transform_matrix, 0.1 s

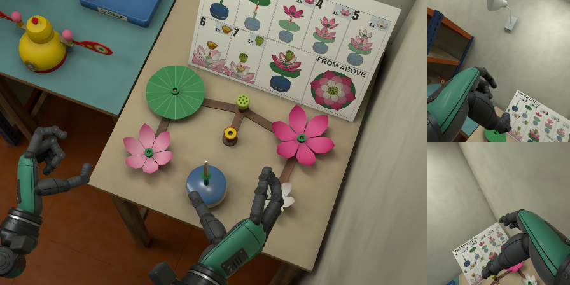R 482 -10 452, 61 71 -35, 79 -54 28, 96, tips 15 -12 123, 21 106 124, 4 106 125, -13 107 122, -28 104 102. L 378 256 334, 97 -15 -20, -22 -89 -40, 36, tips 16 -10 118, 16 -78 110, 6 -44 75, -10 -40 66, -22 -39 60. Base. Camera 264 -171 1343, 26 24 -93, 68 -73 1
right matrix: -0.010 0.791 0.611 0.482 0.451 -0.542 0.709 -0.010 0.892 0.283 -0.352 0.452; gripper: 0.096; thumb: 0.015 -0.012 0.123; index: 0.021 0.106 0.124; middle: 0.004 0.106 0.125; ring: -0.013 0.107 0.122; little: -0.028 0.104 0.102
left matrix: 0.120 -0.218 0.968 0.378 -0.432 -0.890 -0.147 0.256 0.894 -0.401 -0.201 0.334; gripper: 0.036; thumb: 0.016 -0.010 0.118; index: 0.016 -0.078 0.110; middle: 0.006 -0.044 0.075; ring: -0.010 -0.040 0.066; little: -0.022 -0.039 0.060
base: 0.000 0.000 0.000

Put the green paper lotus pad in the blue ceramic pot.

right matrix: 0.016 0.875 0.485 0.454 0.476 -0.433 0.765 0.036 0.879 0.218 -0.423 0.448
left matrix: 0.121 -0.218 0.968 0.378 -0.432 -0.890 -0.147 0.256 0.894 -0.401 -0.202 0.334; gripper: 0.025; thumb: 0.017 -0.019 0.107; index: 0.017 -0.069 0.108; middle: 0.006 -0.043 0.075; little: -0.021 -0.039 0.060
